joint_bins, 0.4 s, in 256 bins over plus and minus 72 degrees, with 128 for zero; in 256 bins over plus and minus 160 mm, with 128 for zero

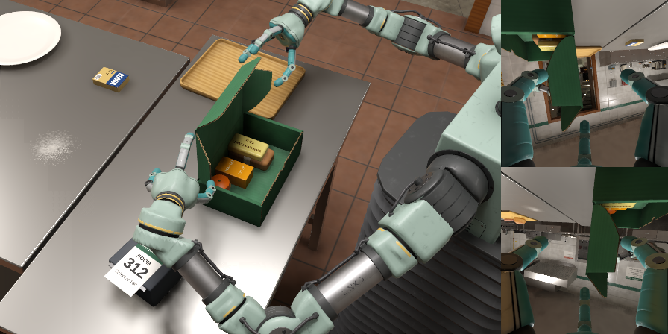R joints 67 24 -48 77 -92 76 43, 605 13 1082, 7 92 -37, -90 22 37, 116, tips 0 -66 147, 57 33 146, -57 33 147. L joints 28 62 -1 91 -88 87 36, 520 374 1083, 49 -79 -37, 71 61 -36, 116, tips 0 66 147, 57 -33 147, -57 -33 147. Torso joints 371. Base. Camera -50 920 2019, 38 -52 -77, -79 -62 3

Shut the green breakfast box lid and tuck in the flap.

128 124 129 123 129 126 122 209 128 128 128 128 128 128 128 128 128 134 124 124 125 127 127 124 208 128 128 128 128 128 128 128 128 128 128 128 128 128
